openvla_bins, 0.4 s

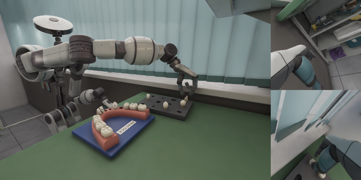R 295 15 728, -1 99 16, 94 6 -32, 9, tips 22 37 153, 23 79 154, 8 54 92. L -222 250 1161, 4 95 30, -94 -7 33, 119, tips 21 14 152, 30 -130 154, 6 -130 154. Base. Camera 1423, -4 -95 -30

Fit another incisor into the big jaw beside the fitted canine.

129 144 133 128 128 128 9 128 134 126 129 122 126 128 128 126 128 128 128 128 128 128 255 128 128 128 128 128 128 128 128 128 128 128 128
